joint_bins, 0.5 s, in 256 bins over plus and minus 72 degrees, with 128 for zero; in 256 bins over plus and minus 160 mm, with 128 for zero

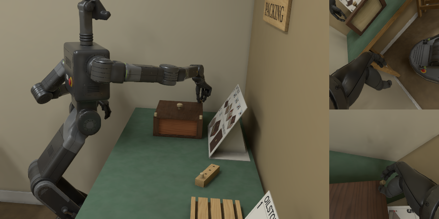R joints 83 1 -89 38 79 -50 12, 667 24 128, -4 0 -100, 88 47 -3, 23, tips 15 28 124, 24 65 125, 6 66 125, -10 41 60, -22 39 56. L joints -45 14 39 129 69 -79 -66, 145 338 -17, 0 0 -100, -71 71 0, 51, tips 15 -14 125, 24 -79 126, 6 -80 126, -10 -41 66, -22 -39 59. Torso joints 341. Base. Camera -396 -1778 766, 40 86 -32, 91 -41 3

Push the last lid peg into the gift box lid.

135 150 127 158 130 122 132 71 128 126 128 128 131 128 128 130 128 128 128 130 128 128 130 128 128 128 128 128 128 128 135 128 128 128 128 128 128 128 128 128 128 128 128 128 128 128 128 128 128 128
